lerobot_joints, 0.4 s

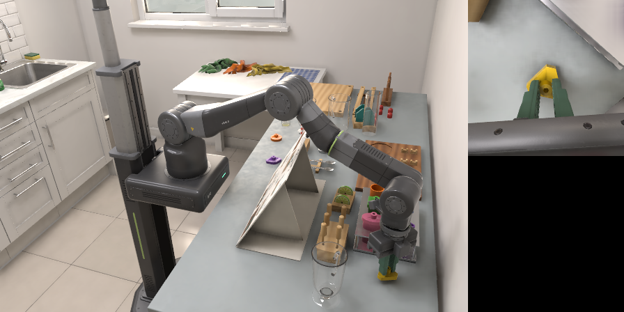R joints 14 75 34 0 71 34, 752 -235 885, 0 0 -100, 74 67 0, 16. Torso joints 532. Base. Camera 705 -1079 1685, -34 80 -50, 93 36 -6
{"j1.pos": 13.7, "j2.pos": 74.6, "j3.pos": 34.3, "j4.pos": 0.1, "j5.pos": 71.1, "j6.pos": 34.0, "grip.pos": 14, "t1.pos": 532.1, "forward.pos": 0.0, "left.pos": 0.0, "turn_left.pos": 0.0}

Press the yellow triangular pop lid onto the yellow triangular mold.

{"j1.pos": 11.3, "j2.pos": 68.6, "j3.pos": 35.4, "j4.pos": 0.2, "j5.pos": 76.0, "j6.pos": 35.5, "grip.pos": 0, "t1.pos": 532.1, "forward.pos": 0.0, "left.pos": -0.1, "turn_left.pos": 0.0}
